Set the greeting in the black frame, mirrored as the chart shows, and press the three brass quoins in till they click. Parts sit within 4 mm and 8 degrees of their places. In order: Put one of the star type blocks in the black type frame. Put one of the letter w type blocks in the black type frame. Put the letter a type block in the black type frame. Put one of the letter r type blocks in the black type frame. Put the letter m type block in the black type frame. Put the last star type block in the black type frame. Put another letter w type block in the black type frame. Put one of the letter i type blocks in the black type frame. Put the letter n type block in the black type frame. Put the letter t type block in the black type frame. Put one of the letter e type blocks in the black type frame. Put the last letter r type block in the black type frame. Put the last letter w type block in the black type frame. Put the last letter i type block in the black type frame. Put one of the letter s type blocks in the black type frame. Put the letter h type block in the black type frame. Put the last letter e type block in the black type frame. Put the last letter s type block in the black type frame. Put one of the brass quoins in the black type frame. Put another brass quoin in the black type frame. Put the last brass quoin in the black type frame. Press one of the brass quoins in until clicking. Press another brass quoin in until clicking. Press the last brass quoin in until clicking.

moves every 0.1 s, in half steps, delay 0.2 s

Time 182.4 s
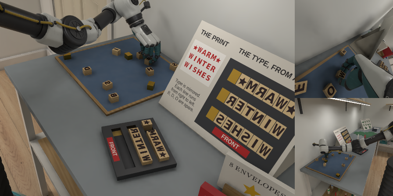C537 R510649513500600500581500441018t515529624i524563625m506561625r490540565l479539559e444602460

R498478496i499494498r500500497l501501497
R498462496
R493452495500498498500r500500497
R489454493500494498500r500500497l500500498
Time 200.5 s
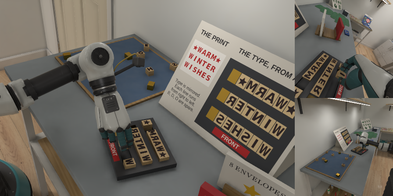C537 R493642391514599505533500405017t515530624i523562625m506562625r490543556l478542551e404610383

hold
hold
R498510500500502498500
R500524500500504496500
R500526500500504498500
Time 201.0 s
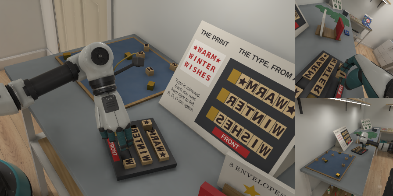C537 R493642392514599504532500405017t515530624i523562625m506562625r490543556l478542551e403610383

R498516500
R494506499
R490500497498500502500
R498500498495500512500
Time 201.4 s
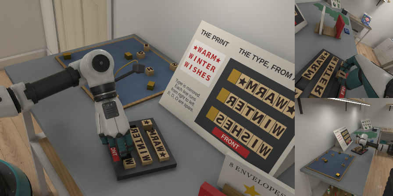C537 R493647392515599504530500405017t515530624i523562625m506562625r490543556l478542551e402612385

R506504501492500525500
R505508506494500521500
R501506506497500510500
hold
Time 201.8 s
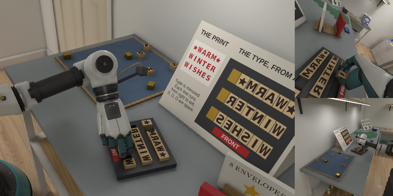C537 R493648391504600501530500405017t515530624i523562625m506562625r490543556l478542551e406613393

hold
hold
hold
R498498500t500507498i500497499m500497499
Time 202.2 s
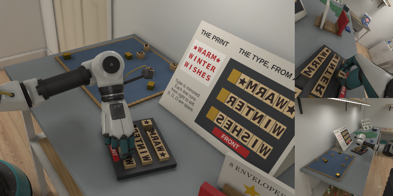C537 R493649392502600500530500405017t515530624i523562625m506562625r490543556l478542551e407613394

Rt501500500i500499500m500499500
Rt500498500i500502500m500502500
Rt500496500i500504500m500504500
Rt500496500i500505500m500505500
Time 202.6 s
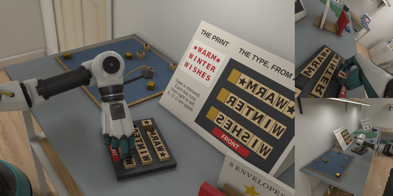C537 R493649392502600500530500405019t515529625i524562625m506562625r490543556l478542551e407613394

hold
Rm500505501
hold
R498488498m500504501
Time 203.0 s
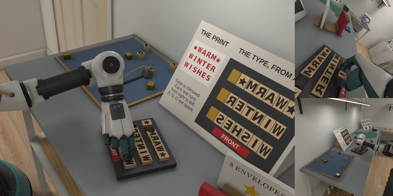C537 R493649392502600500530499405027t515525625i524567625m506566625r490543556l478542551e407613394

R498472498
R493452515500498500500m500502500r500499501l500499501
R486440543500492500500i500501500m500500499r500500503l500500503
R476448574500486502500t500501500r500499504l500498505
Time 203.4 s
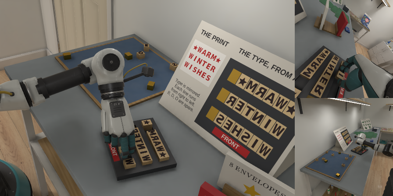C537 R493645392501600500531499405029t515524625i524568625m506570626r490543556l478542551e407612394

R470470597500482502500r500498507l500499503
R468490611500480502500l501498504
R468496615500480500500r500500503
R468498613500480500500r500500502l501499503
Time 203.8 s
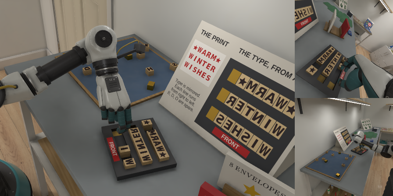C537 R488638411501600500542500409029t515525625i524568626m506569625r490541563l478540556e406616404

R468498613500480500500r500500502
R466498613500480500500l500500502
R466496613500480500500
R466496613500480500500
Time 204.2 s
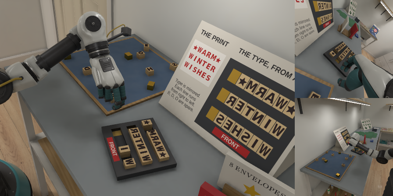C537 R481638435500600500555499416029t515525625i524568626m506569625r490541565l479539559e401622424

R468498613500480500500
R469498603500482500500
R473498585500486500500
R483496560502490500500
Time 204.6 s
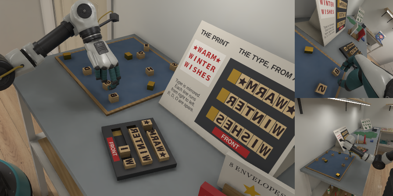C537 R475638458500600499566499425029t515525625i524568626m506569625r490541566l478539560e394623442

R489498533502494500500
R493498513
R496496502500498500500
R498496500
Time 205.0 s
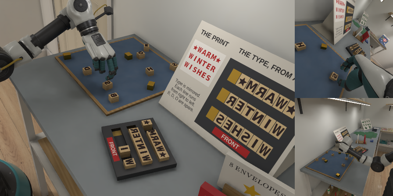C537 R473639467500600500569500428029t515525625i524568626m506569625r490541566l478539560e391622448

hold
hold
R503516506
R507536511
R505546510
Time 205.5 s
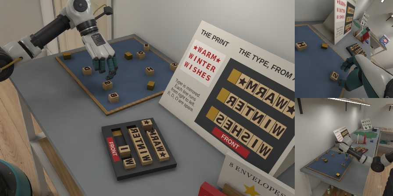C537 R473639467500600500570500429029t515525625i524568626m506569625r490541566l478539560e391622448

R500540504
R498524502
R496510500
hold
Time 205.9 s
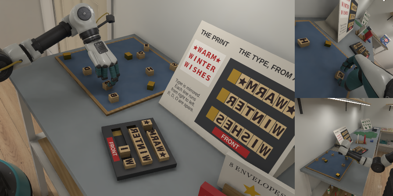C537 R474648468500600500570500428029t515525625i524568626m506569625r490541566l478539560e389623448

hold
hold
Rt500506500i500495500m500496501
hold
R498496500i500494500m500495500
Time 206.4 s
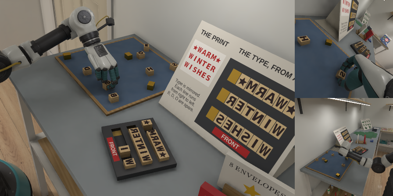C537 R474649468500600500570500429029t515525625i524568626m506569625r490541566l478539560e389623448

Rt500505500i500494500m500494500
Rt499500500i500499500m500494500
Rt500504499i500498499m500499499
Rt501510497i499496498m500498498r500500499l500500498
